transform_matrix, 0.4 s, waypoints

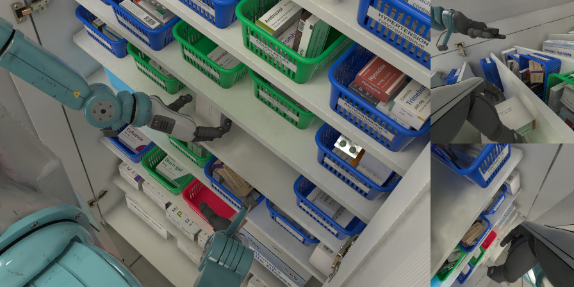R 347 -101 998, 30 83 -46, 25 -54 -80, 32, tips 15 15 124, 15 79 126, 7 44 74. L 481 48 1056, 90 0 -44, 0 100 0, 84, tips 15 3 124, 21 -96 125, 4 -97 126. Camera 19 -347 1956, 40 32 -86, 67 -74 4
right matrix: 0.920 0.249 0.302 0.347 -0.128 -0.539 0.833 -0.101 0.370 -0.805 -0.464 0.998; gripper: 0.032; thumb: 0.015 0.015 0.124; index: 0.015 0.079 0.126; middle: 0.007 0.044 0.074
left matrix: -0.442 -0.004 0.897 0.481 -0.006 1.000 0.001 0.048 -0.897 -0.005 -0.442 1.056; gripper: 0.084; thumb: 0.015 0.003 0.124; index: 0.021 -0.096 0.125; middle: 0.004 -0.097 0.126

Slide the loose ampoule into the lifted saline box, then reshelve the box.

right matrix: 0.920 0.249 0.302 0.347 -0.128 -0.539 0.833 -0.101 0.371 -0.805 -0.464 0.998; thumb: 0.015 0.014 0.124; index: 0.016 0.079 0.126
left matrix: -0.441 -0.004 0.898 0.409 -0.005 1.000 0.001 0.049 -0.898 -0.004 -0.441 1.064; gripper: 0.085; index: 0.022 -0.096 0.125
